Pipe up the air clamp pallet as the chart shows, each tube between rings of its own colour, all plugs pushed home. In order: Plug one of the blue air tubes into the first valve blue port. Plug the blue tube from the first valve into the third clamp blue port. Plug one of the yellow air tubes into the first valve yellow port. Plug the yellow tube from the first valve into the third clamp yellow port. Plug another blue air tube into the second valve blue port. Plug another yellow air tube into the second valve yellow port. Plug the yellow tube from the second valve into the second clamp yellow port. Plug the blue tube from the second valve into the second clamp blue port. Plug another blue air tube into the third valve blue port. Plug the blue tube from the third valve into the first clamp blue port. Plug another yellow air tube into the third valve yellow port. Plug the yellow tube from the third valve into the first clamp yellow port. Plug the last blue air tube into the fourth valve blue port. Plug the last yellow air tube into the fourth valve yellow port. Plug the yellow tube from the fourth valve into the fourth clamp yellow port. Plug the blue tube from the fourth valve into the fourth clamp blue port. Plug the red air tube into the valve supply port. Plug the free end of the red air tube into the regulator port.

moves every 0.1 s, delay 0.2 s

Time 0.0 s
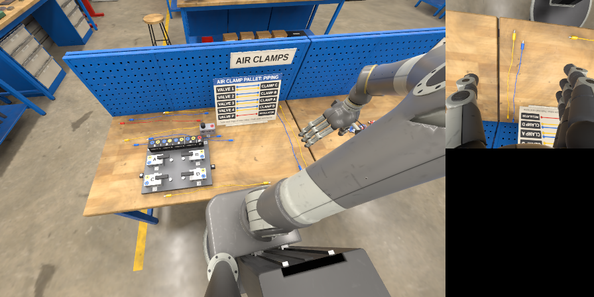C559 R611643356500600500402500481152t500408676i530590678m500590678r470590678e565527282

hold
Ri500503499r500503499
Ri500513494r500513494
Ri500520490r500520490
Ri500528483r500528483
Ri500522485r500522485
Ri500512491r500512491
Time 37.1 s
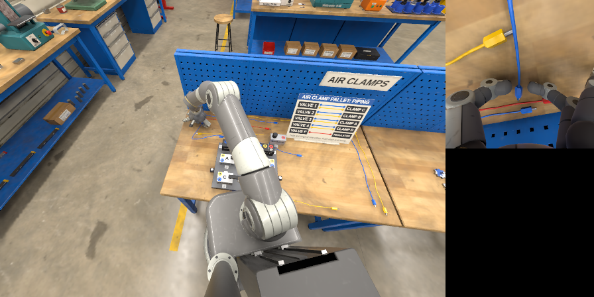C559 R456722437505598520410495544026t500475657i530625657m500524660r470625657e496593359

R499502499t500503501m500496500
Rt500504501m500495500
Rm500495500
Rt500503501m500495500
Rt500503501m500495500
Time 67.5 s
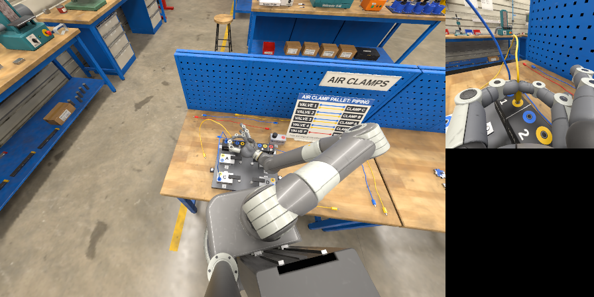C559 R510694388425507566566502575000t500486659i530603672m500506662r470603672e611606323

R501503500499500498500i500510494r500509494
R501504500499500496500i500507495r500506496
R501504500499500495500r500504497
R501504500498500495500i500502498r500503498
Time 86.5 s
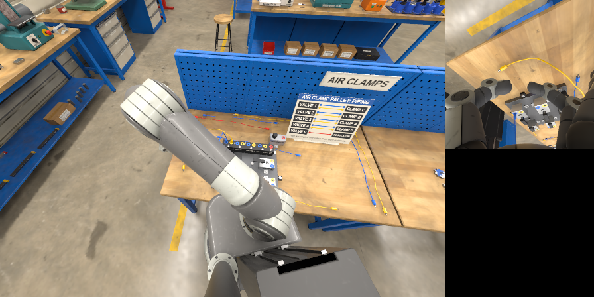C559 R430689368521597491565493576026t500474658i530624657m500524660r470625657e460562311

R505528483501530501500
R507529483500531501500
R509528484500530501500
R510524486501525501500
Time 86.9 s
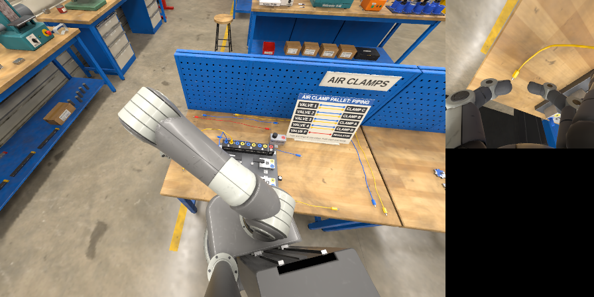C559 R432702360514598483592494538026t500474658i530624657m500524660r470625657e457566311

R510520488501520501500
R508515490500516501500
R506511493500512501500
R503506497500506500500
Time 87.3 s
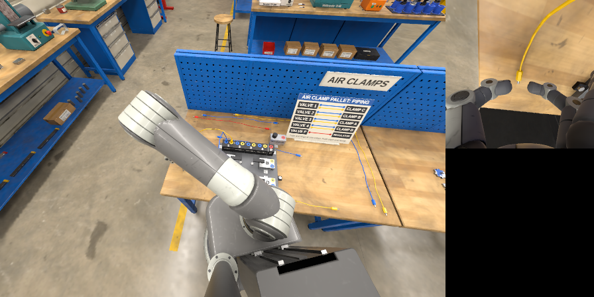C559 R436712355507598480600494505026t500474658i530624657m500524660r470625657e456568311

hold
hold
hold
hold
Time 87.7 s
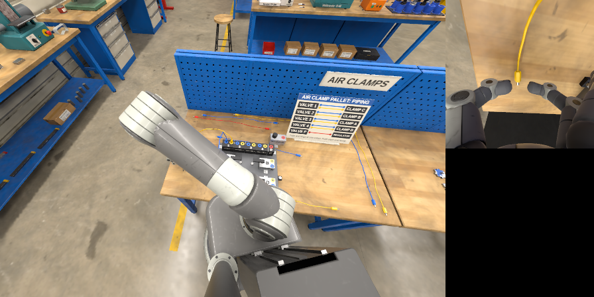C559 R436713354505598480600494500026t500474658i530624657m500524660r470625657e456568311

R500506502500499500500
R500512505500498501500
R500517507500497501500
R500519508501497500500
R499516505
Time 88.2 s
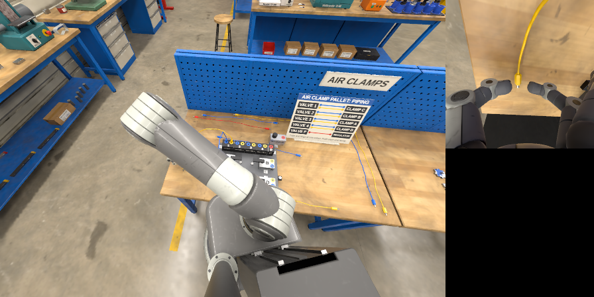C559 R436717355505598480600495502026t500474658i530624657m500524660r470625657e455572314

R499510501
R500505500
hold
R501501500
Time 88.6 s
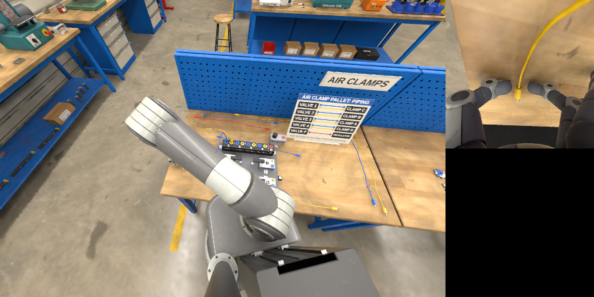C559 R436723357506598480600495504026t500475657i530624657m500524660r470625657e454576316

Rt500503501m500496500
Rt500504500m500495500
Rm500495500
Rt500503500m500495500
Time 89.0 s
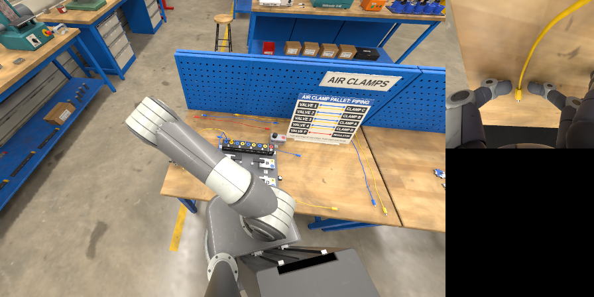C559 R436723357506598481600495504023t500476657i530624657m500522660r470625657e454576316

R501501500t500503501m500495500
Rm500495500
Rt500503501m500495500
Rt500504500m500495500
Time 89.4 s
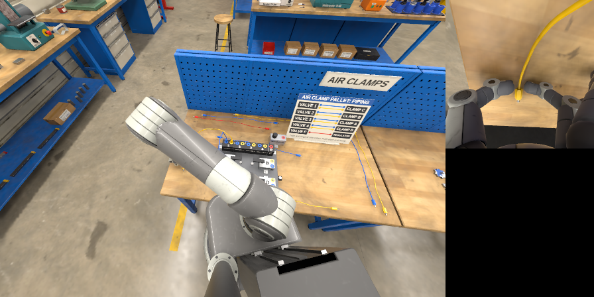C559 R436723357506598481600495504013t500479657i530624657m500516660r470625657e454576316

Rt500504500m500495500
Rt500504500m500495500
Rt500504500m500495500
Rt500504501m500495500
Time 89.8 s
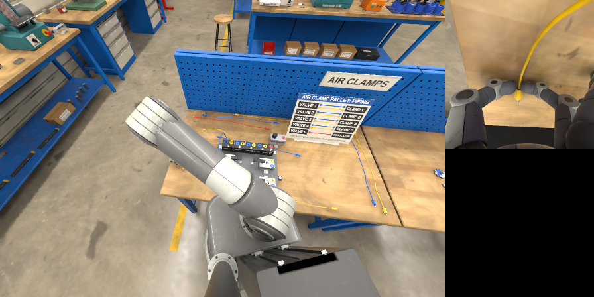C559 R436723357506598481600495504004t500483657i530624657m500510660r470625657e454576316

Rt500504501m500495500
Rt500504500
Rt500505497i500499501m500491495r500499501
Rt500514491i500495505m500476483r500496503
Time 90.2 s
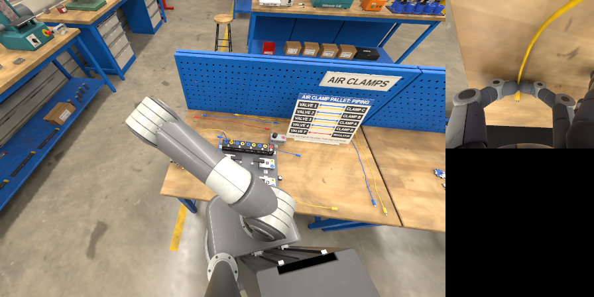C559 R436723357506598481600495504000t500486658i530624657m500507661r470625657e454576316

R500502499t500523483i500493506m500465469r500492506
Rt500524482i500493506m500463466r500492506
Ri500492506m500465468r500492506
Ri500492506m500464468r500492506
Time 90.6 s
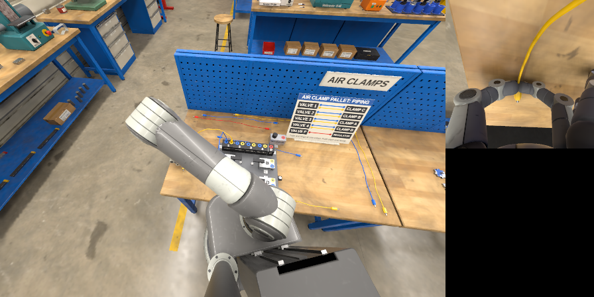C559 R436723357506598481600495504000t500487657i530620661m500505660r470619662e454576316

Rt500524483m500464467r500492505
Ri500492506r500492505
Rr500492505
R500495500t500524482i500492506r500492505
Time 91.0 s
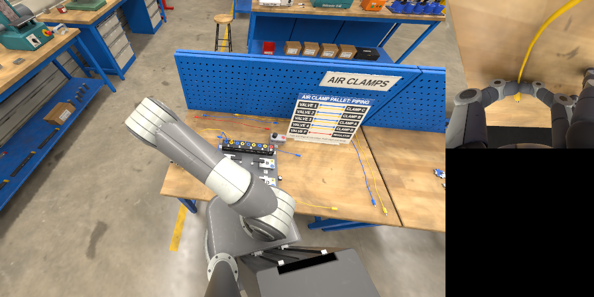C559 R436723357507598481600494504000t500488657i530617663m500505660r470609668e453576315

R500488500r500492505
R500480500i500492505r500492504
R501476499t500522485i500493504m500466471r500493503
R501478499t500519487i500492505m500470476r500492503
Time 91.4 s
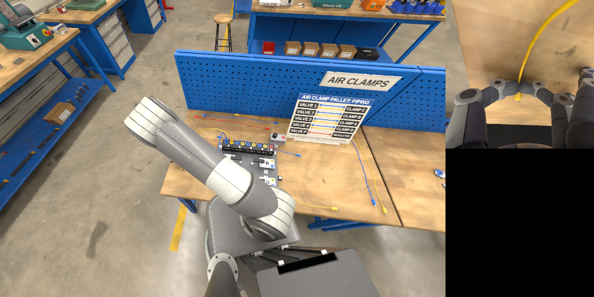C559 R436719357506598481600494504000t500488657i530610669m500505660r470600674e455572314

R500484500t500516490i500492505m500474481r500491504
R500491500t500513492i500491504m500478485r500492503
Rt500512493i500497501m500480486r500498501
R500500500r500502499
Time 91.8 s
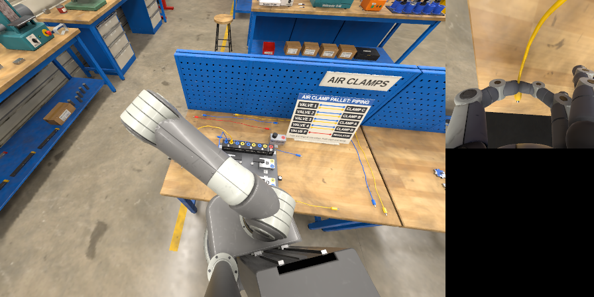C559 R436711357506598481600495504000t500487658i530601675m500505661r470590678e457567312

Ri500498500r500505498
Ri500498501
Ri500497501r500503499
Rr500502499
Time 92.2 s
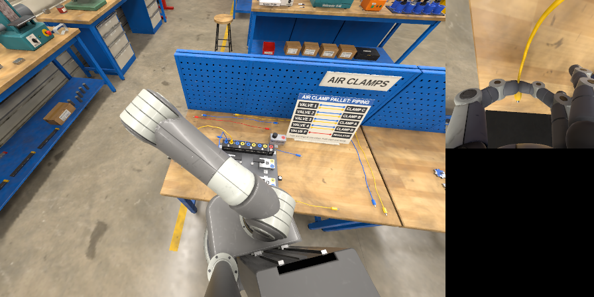C559 R436711357506598481600495504000t500487658i530596676m500505661r470591678e457567312

R500500500500501499500
R501499501501504497500
R503498501502508494500
R506497501502512490500r500501500
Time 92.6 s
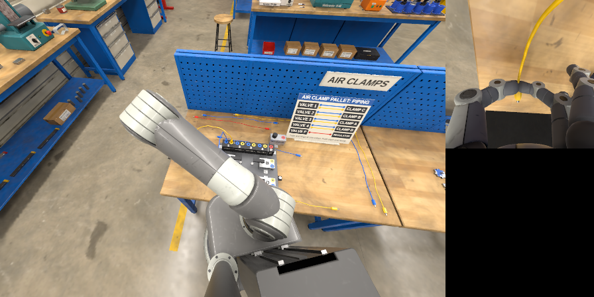C559 R436711357507598481600493501000t500487658i530594676m500505661r470594677e456568311

R507497501503516487500t500515490m500476482
R509497500505519484500t500517489m500473479
R511497498506521482500t500520487m500470475
R513496496507522481500t500522484m500467471
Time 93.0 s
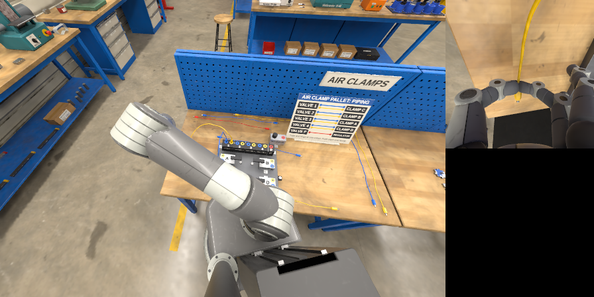C559 R440709357521596483594475476000t500487658i530594676m500505661r470595676e449573303

R516494495508521481500t500524482m500464467
R518493492508521481500t500525481m500463465
R520492489509521481500
R523491487510520481500
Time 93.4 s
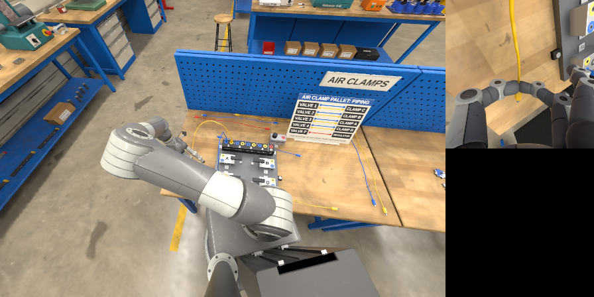C559 R447706355542589483570456444000t500488658i530594676m500505661r470595677e442582294

R525490486509519480500
R527489485509519480500m500462465
R529489485508520480500
R531489484507520479500
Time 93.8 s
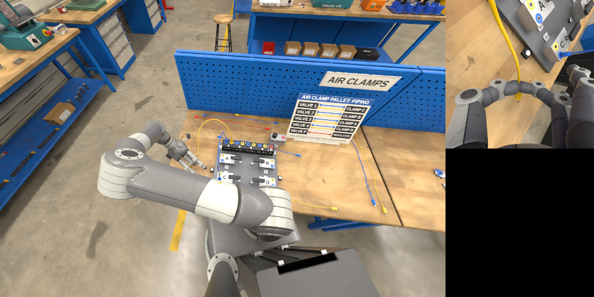C559 R458702349561577480535451420000t500488658i530594676m500505661r470595677e437591286

R531489485506520479500
R530489485506521480500e493535495
R528490487507521480500e493544494
R526492488506520480500e495545500
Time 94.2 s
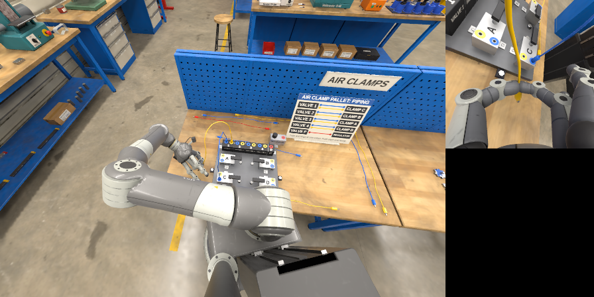C559 R472696342573559466493457410000t500488658i530594676m500505661r470595677e434602283

R525494491505521480500e498541511
R525497494504522480500e503536521
R524499495504522480500e505531525
R522498496504521481500
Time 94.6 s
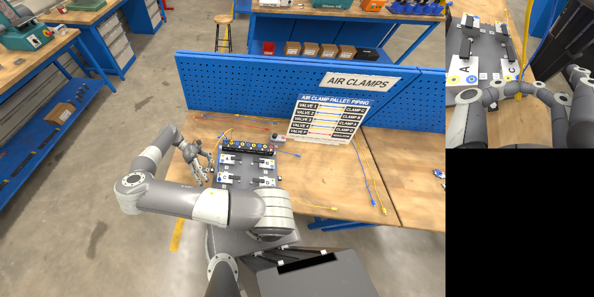C559 R483692337574540447453474415000t500488658i530594676m500506661r470595677e434620286

R518498496503518483500
R513499497502514487500
R509501498502511490500
R508500498502510490500
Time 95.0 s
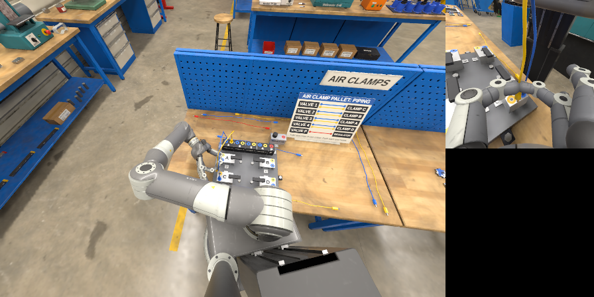C559 R490690335566526429428493431000t500488658i530594676m500506661r470595677e436624298

R507500499501507492500t500523483m500463466
R504500499t500524482m500462465
Rt500523483m500463467r500499500
Rt500520486i500496502m500467472r500496501
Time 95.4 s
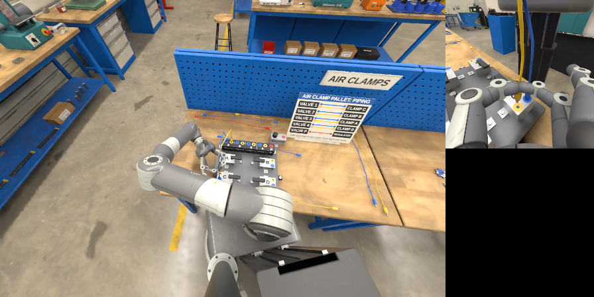C559 R493690334560521423421503439000t500489657i530594676m500505661r470595677e438626303

Rt500517488i500492503m500471477r500493503
R500501502499500501500t500514491m500475482r500492503
R499503503498500502500t500511493i500497501m500479486r500497501
R499505504497500504500i500502499r500502499
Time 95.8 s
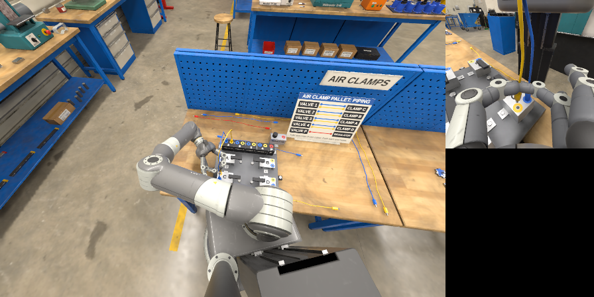C559 R493690335560521423421502439000t500489657i530588679m500505661r470589679e438626304

R499507504497500504500i500505498m500479485r500505498
R500508502498500503500i500505498r500505498
R501507500r500504498
R502505498i500503499
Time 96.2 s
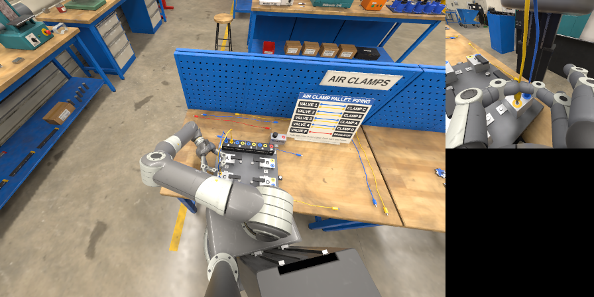C559 R492693336559521422421496439000t500488658i530591678m500505661r470591678e440626307

R503505497r500502499
R502505497
R501505499
R500504500
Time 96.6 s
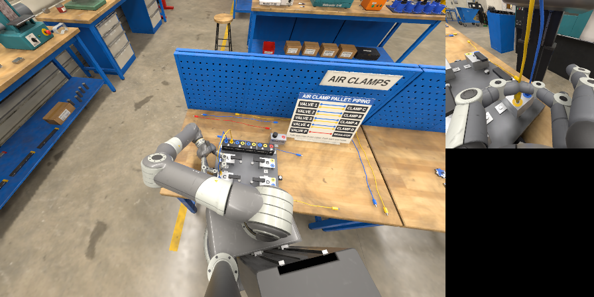C559 R493696335559521422421496439000t500488658i530594677m500505661r470594676e440629306

R499504500t500513492m500477484r500501500
R499504500t500516490m500474480
Rt500518488m500470476
Rt500520486m500467472
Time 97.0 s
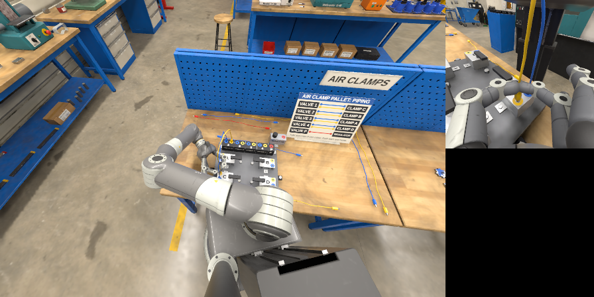C559 R493697335560521422421496438000t500488658i530594677m500505661r470595676e440630306

Rt500522483m500465468
Rt500524481m500462464
Rt500524482
hold
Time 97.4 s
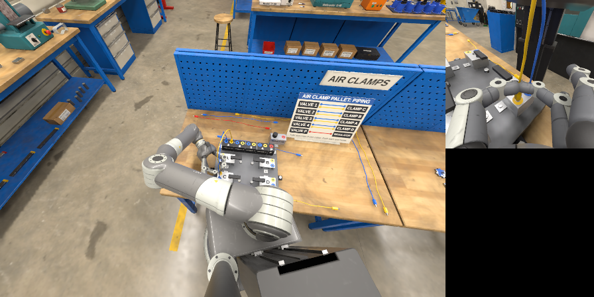C559 R493697335560521422421496438000t500489657i530594677m500505661r470595676e440630306

R500502500500501502500
R500503500501501504500
R500503500502500505500
R499504499501500505500
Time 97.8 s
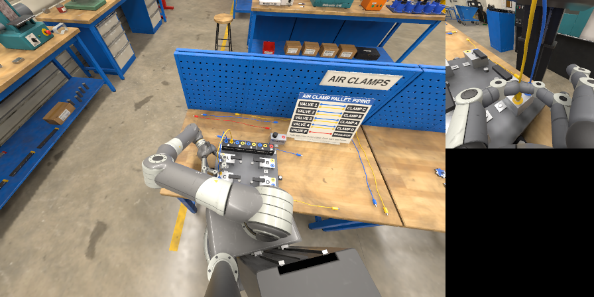C559 R493697335558523422421494439000t500489657i530594677m500505661r470595676e440630306

R499505499501500505500
R499505500502500505500m500462465
R499506499502500505500
R498506499501500505500
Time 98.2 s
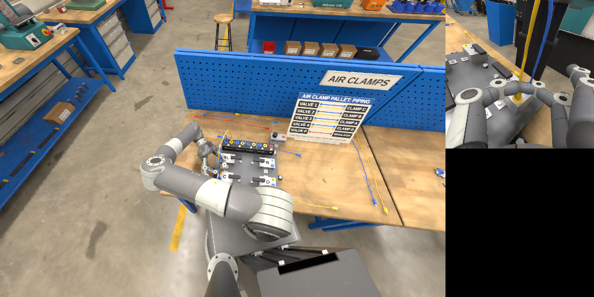C559 R494697336557529423422490439000t500489657i530594677m500505661r470595676e439630304

R498507499501500505500
R498508499501500505500
R498508499501500505500
R499507500501500504500
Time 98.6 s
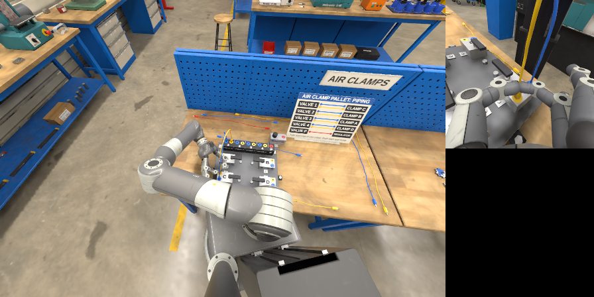C559 R494699335555535424423486438000t500489657i530594677m500505661r470595676e438630302

R499510500
R498513500t500523483m500463466
Rt500521485i500501499m500465470
Rt500519487i500502499m500467473r500502499
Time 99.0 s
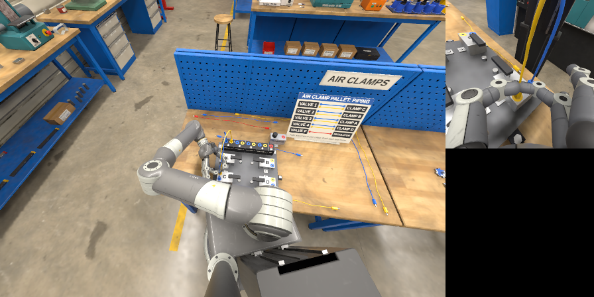C559 R494699336554537425423485437000t500490657i530594677m500506661r470595676e438630302

R497513501499501501500t500517489i500504498m500469477r500504498
Rt500515490i500505498m500472480r500505497
R497512501t500513491i500506497m500474482r500506497
R497508500t500506495i500511494m500485489r500510494
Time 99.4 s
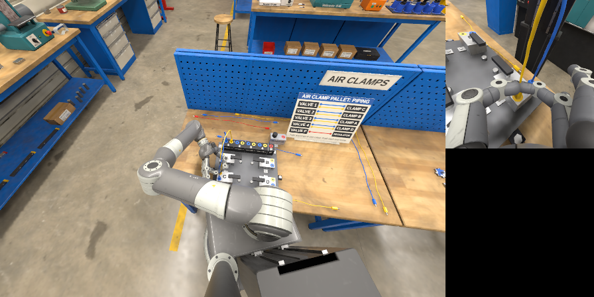C559 R494699336554538425423485438000t500490657i530598675m500506661r470598675e438630302

R496504500t500493500i500518489m500504497r500519488
R497501501t500485503i500519487m500516500r500519487
R497499501t500484501i500517488m500518500
R499499501t500485501m500518502r500508494
